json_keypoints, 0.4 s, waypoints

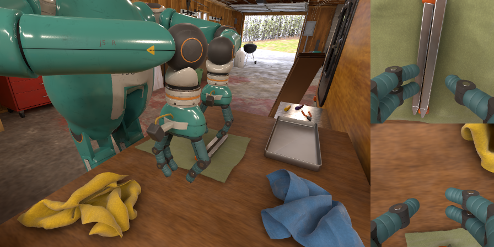R 478 -232 882, -1 0 -100, -100 -1 1, 30, tips 0 -24 145, 12 23 147, -12 23 146. L 440 13 865, 0 0 -100, -99 -13 0, 29, tips 0 24 145, 12 -23 147, -12 -23 146. Base. Camera 655 -511 1138, -47 78 -41, 85 53 3
{"right": {"points": [479.1, -231.4, 1002.4, 503.3, -231.4, 882.3, 453.7, -232.1, 882.6], "thumb": [0.0, -23.7, 145.4], "index": [11.5, 23.0, 147.0], "middle": [-11.5, 22.9, 146.3]}, "left": {"points": [439.3, 13.8, 984.8, 415.4, 10.2, 864.7, 464.3, 16.5, 864.8], "thumb": [0.0, 23.7, 145.4], "index": [11.5, -22.8, 146.6], "middle": [-11.5, -22.5, 146.4]}, "base": [0.0, 0.0, 0.000]}

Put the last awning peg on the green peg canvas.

{"right": {"points": [479.2, -231.4, 1002.5, 503.1, -231.3, 882.4, 453.9, -232.1, 882.6], "thumb": [0.0, -23.2, 145.2], "index": [11.5, 22.3, 146.4], "middle": [-11.5, 22.3, 146.4]}, "left": {"points": [415.3, 67.3, 997.3, 394.9, 53.8, 877.3, 436.7, 79.8, 877.4], "thumb": [0.0, 23.8, 145.4], "index": [11.5, -22.9, 146.6], "middle": [-11.5, -22.6, 146.3]}}
